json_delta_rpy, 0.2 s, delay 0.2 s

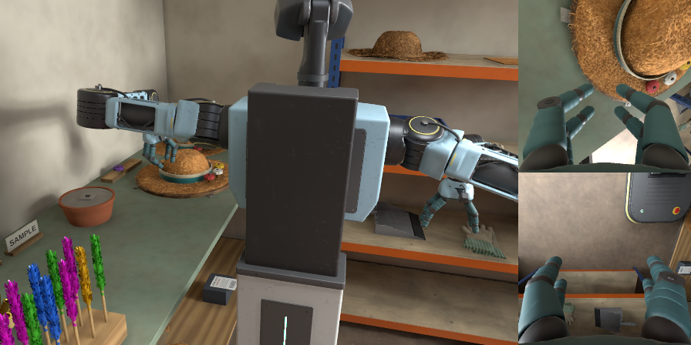R 271 -388 845, 0 0 -100, 0 100 0, 112, tips 19 -66 131, 19 66 131, -19 66 131, -19 -66 131. L 394 512 894, 21 -12 -97, 79 -57 24, 30, tips 19 23 131, 19 -23 131, -19 -23 131, -19 23 131. Base. Camera -823 -70 1386, 91 18 -37, 21 -98 3

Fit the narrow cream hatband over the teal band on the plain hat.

{"left": {"position": {"x": -2.8, "y": -2.5, "z": 1.6}}}
